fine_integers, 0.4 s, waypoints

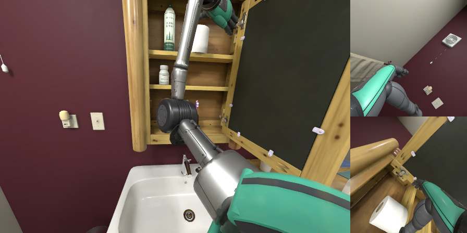R 321 -571 818, 72 -69 -12, -69 -72 -1, 96, tips 15 -29 112, 21 123 113, 4 123 114, -13 124 111, -29 119 91. L 519 331 490, 46 -89 -8, -89 -45 -8, 96, tips 15 12 123, 21 -106 124, 4 -106 125, -13 -107 122, -28 -104 102. Camera 81 -72 594, 60 -75 -28, -77 -63 4
32104,-57060,81845,18916,-7644,16845,9600,1518,-2948,11231,2113,12305,11278,374,12319,11443,-1299,12390,11095,-2876,11870,9073,51893,33115,49044,15949,-10666,15531,9600,1504,1196,12310,2111,-10563,12425,396,-10616,12531,-1256,-10692,12153,-2814,-10436,10223

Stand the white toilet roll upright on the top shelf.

done
